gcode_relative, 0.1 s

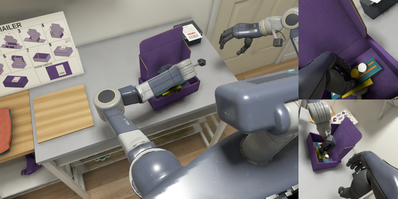R 486 -275 1016, 15 21 -97, 58 77 26, 58, tips 15 10 124, 21 83 125, 4 83 125, -12 84 122, -27 86 109. L 536 -35 848, 0 0 -100, -99 -14 0, 14, tips 15 -29 124, 21 -57 125, 4 -60 125, -13 -59 122, -28 -55 109. Base. Camera -72 270 1715, 53 -17 -83, -34 -94 -2

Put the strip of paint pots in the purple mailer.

T1 G91 G1 X0.0 Y0.0 Z0.0 A0.0 B0.0 C0.0 S50.0
T1 M100 (thumb) 0.0 6.0 0.0
T1 M100 (index) 0.4 -4.4 0.0
T1 M100 (middle) 0.0 -7.9 0.0
T1 M100 (ring) -0.1 -8.0 -0.1
T1 M100 (little) 0.1 -6.0 0.0
T2 G91 G1 X0.0 Y0.0 Z0.0 A0.0 B0.0 C0.0 S0.0
T2 M100 (thumb) 1.1 5.9 1.9
T2 M100 (index) 0.1 -2.1 1.1
T2 M100 (middle) -0.2 -2.7 -0.1
T2 M100 (ring) -0.2 -1.1 -0.3
